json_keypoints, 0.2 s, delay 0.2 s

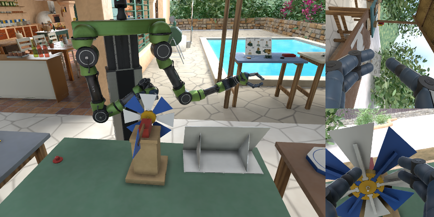R 344 35 352, 83 -55 -2, -55 -83 -4, 54, tips 0 -36 146, 12 35 147, -12 35 146. L 284 882 333, 70 71 -6, 8 1 100, 17, tips 0 18 145, 12 -17 147, -12 -16 146. Base. Camera 1340 -194 797, -85 28 -44, 33 95 -2
{"right": {"points": [243.8, 101.6, 354.2, 364.5, 66.5, 353.6, 323.4, 4.4, 350.9], "thumb": [0.0, -36.2, 145.7], "index": [11.5, 35.3, 146.7], "middle": [-11.5, 35.4, 146.4]}, "left": {"points": [199.4, 797.0, 340.8, 285.3, 882.0, 351.7, 282.5, 881.5, 314.8], "thumb": [0.0, 17.6, 145.3], "index": [11.5, -16.6, 146.6], "middle": [-11.5, -16.4, 146.2]}, "base": [0.0, 0.0, 0.000]}

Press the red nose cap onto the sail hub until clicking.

{"right": {"points": [207.8, 34.3, 368.4, 315.0, -31.5, 364.1, 258.6, -78.5, 345.5], "thumb": [0.0, -36.8, 145.8], "index": [11.5, 36.1, 146.7], "middle": [-11.5, 36.1, 146.4]}, "left": {"points": [199.4, 796.6, 341.1, 285.4, 881.6, 352.2, 282.6, 881.1, 314.9], "thumb": [0.0, 17.3, 145.2], "index": [11.5, -16.9, 146.7], "middle": [-11.5, -16.5, 146.2]}, "base": [-0.1, 0.1, 0.000]}
